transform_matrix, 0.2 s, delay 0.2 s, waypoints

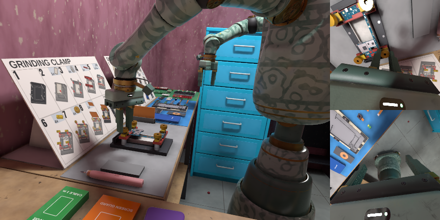R 446 -44 149, 0 0 -100, 0 -100 0, 110. L 317 578 69, 1 0 -100, -3 100 0, 22. Base. Camera -208 950 310, 67 -70 -27, -71 -70 7
right matrix: 1.000 0.000 -0.001 0.446 0.000 -1.000 0.000 -0.044 -0.001 0.000 -1.000 0.149; gripper: 0.110
left matrix: -1.000 -0.030 0.006 0.317 -0.030 1.000 0.000 0.578 -0.006 -0.001 -1.000 0.069; gripper: 0.022
base: 0.000 0.000 0.000

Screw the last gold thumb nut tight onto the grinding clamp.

right matrix: 1.000 0.001 -0.001 0.446 0.001 -1.000 0.000 -0.044 -0.001 0.000 -1.000 0.149
left matrix: -0.657 0.754 0.007 0.317 0.754 0.657 0.006 0.578 0.000 0.009 -1.000 0.068; gripper: 0.012
